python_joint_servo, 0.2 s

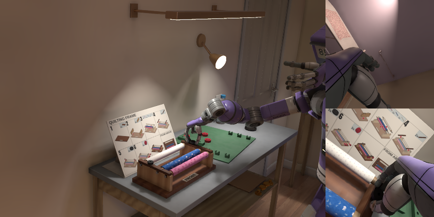R joints 71 23 -43 80 15 -100 66, 609 -213 123, 0 0 -100, 76 -65 0, 29, tips 16 25 124, 24 70 126, 7 68 125, -10 42 60. L joints 34 123 24 132 -112 69 1, 407 301 590, 96 -27 0, -26 -93 28, 96, tips 15 12 123, 21 -106 124, 4 -106 125, -13 -107 122. Torso joints 515. Base. Camera 917 1402 805, -9 -95 -30, -100 8 4
right.servo_j([1.232, 0.407, -0.748, 1.389, 0.269, -1.740, 1.154])
right.gripper.move(0.029)
right.move_thumb(0.016, 0.025, 0.124)
right.move_index(0.024, 0.070, 0.126)
right.move_middle(0.007, 0.068, 0.125)
right.move_ring(-0.010, 0.042, 0.060)
left.servo_j([0.590, 2.149, 0.412, 2.306, -1.955, 1.206, 0.014])
left.gripper.move(0.096)
left.move_thumb(0.015, 0.012, 0.123)
left.move_index(0.021, -0.106, 0.124)
left.move_middle(0.004, -0.106, 0.125)
left.move_ring(-0.013, -0.107, 0.122)
torso.move(0.515)
base.move(0.000, 0.000, 0.000)

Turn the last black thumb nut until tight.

right.servo_j([1.183, 0.556, -0.721, 1.490, 0.536, -1.467, 0.713])
right.move_thumb(0.015, 0.025, 0.124)
right.move_index(0.024, 0.068, 0.126)
right.move_middle(0.007, 0.069, 0.125)
right.move_ring(-0.010, 0.041, 0.065)
left.servo_j([0.586, 2.150, 0.410, 2.306, -1.958, 1.206, 0.016])
